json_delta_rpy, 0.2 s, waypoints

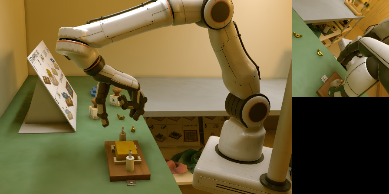R 433 226 102, -7 -7 -99, -59 -80 10, 81, tips 21 15 177, 34 118 178, 9 118 178, -14 57 94, -30 55 85. Base. Camera 39 1063 467, 33 -89 -30, -93 -37 7

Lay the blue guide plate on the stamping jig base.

{"arm": {"position": {"x": 27.0, "y": -28.3, "z": 19.2}, "rotation": {"roll": 0.0, "pitch": 0.1, "yaw": 9.0}, "grip": 0.61, "thumb": {"thumb_x": 0.1, "thumb_y": -1.4, "thumb_z": 0.0}, "index": {"index_x": 0.0, "index_y": 1.0, "index_z": 0.0}, "middle": {"middle_x": 0.0, "middle_y": 1.0, "middle_z": 0.0}, "ring": {"ring_x": -0.1, "ring_y": 0.2, "ring_z": -0.4}, "little": {"little_x": -0.3, "little_y": 0.8, "little_z": -0.7}}, "base": {"forward": -0.1, "left": 0.1, "turn_left": 0.0}}
